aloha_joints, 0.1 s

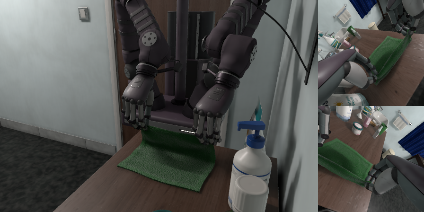R joints -58 20 -13 127 -61 39 93, 473 57 895, -6 0 -100, 100 -5 -6, 0, tips 15 32 140, 21 47 142, 4 46 141, -13 42 136, -27 45 121. L joints -6 -5 -2 130 -16 24 -11, 478 249 895, -4 1 -100, -93 38 4, 0, tips 15 -35 140, 24 -47 143, 6 -47 142, -13 -42 136, -27 -45 121. Torso joints 379. Camera 1057 362 1226, -85 -37 -38, -40 92 -1
[-0.102, -0.086, -0.036, 2.269, -0.279, 0.425, -0.197, 0.00, 0.015, -0.035, 0.140, 0.024, -0.047, 0.143, 0.006, -0.047, 0.142, -0.013, -0.042, 0.136, -0.027, -0.045, 0.121, -1.009, 0.345, -0.230, 2.222, -1.057, 0.686, 1.624, 0.00, 0.015, 0.032, 0.140, 0.021, 0.047, 0.142, 0.004, 0.046, 0.141, -0.013, 0.042, 0.136, -0.027, 0.045, 0.121, 0.379]

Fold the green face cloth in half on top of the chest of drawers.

[-0.099, 0.064, -0.014, 2.157, -0.443, 0.437, -0.054, 0.00, 0.019, -0.073, 0.122, 0.017, -0.022, 0.129, 0.005, -0.032, 0.134, -0.013, -0.042, 0.136, -0.027, -0.045, 0.121, -0.867, 0.448, -0.184, 2.041, -0.891, 0.668, 1.382, 0.00, 0.020, 0.073, 0.121, 0.018, 0.024, 0.130, 0.004, 0.034, 0.134, -0.013, 0.042, 0.136, -0.027, 0.045, 0.121, 0.379]
